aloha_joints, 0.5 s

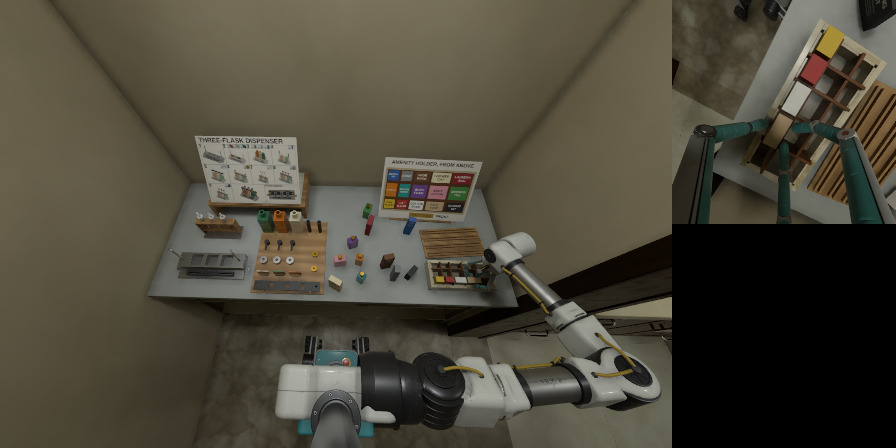R joints 59 90 -75 110 84 -75 21, 405 -562 73, -2 0 -100, 100 -1 -2, 37, tips 0 -34 199, 18 10 199, -17 10 199. Torso joints 411. Base. Camera 52 -11 1099, 50 2 -87, 3 -100 -1
[1.022, 1.569, -1.307, 1.921, 1.469, -1.307, 0.371, 0.21, 0.000, -0.034, 0.199, 0.018, 0.010, 0.199, -0.017, 0.010, 0.199, 0.411, 0.000, 0.000, 0.000]

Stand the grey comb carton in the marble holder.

[1.109, 1.533, -1.169, 2.178, 1.518, -1.536, 0.243, 0.21, 0.000, -0.034, 0.199, 0.017, 0.010, 0.199, -0.018, 0.010, 0.199, 0.411, 0.000, 0.000, 0.000]
